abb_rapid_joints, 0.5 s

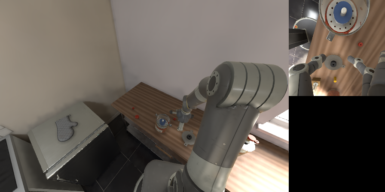R joints 0 19 -6 128 -6 37 -11, 477 -38 163, 3 0 -100, 99 -12 3, 67, tips 0 -46 176, 30 125 157, 0 44 178, -30 123 158. Torso joints 899. Base. Camera 21 172 882, 71 13 -69, 18 -98 0
MoveAbsJ [0.3,19.2,-5.5,127.8,-5.9,36.7,-10.9], vmax, fine, tool0;
g_MoveTo 66.8;
Set_thumb [0.0,-46.1,175.5];
Set_index [30.3,124.8,156.8];
Set_middle [0.0,44.0,177.8];
Set_ring [-30.3,123.2,158.4];
Set_torso [899.2];
Set_base [0.0,0.0,0.0];

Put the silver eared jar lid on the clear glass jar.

MoveAbsJ [15.9,30.9,-3.9,126.8,-2.0,25.7,-26.9], vmax, fine, tool0;
g_MoveTo 67.7;
Set_thumb [0.0,-47.1,175.4];
Set_index [30.3,124.5,157.5];
Set_middle [0.0,44.4,177.8];
Set_ring [-30.3,125.8,155.8];
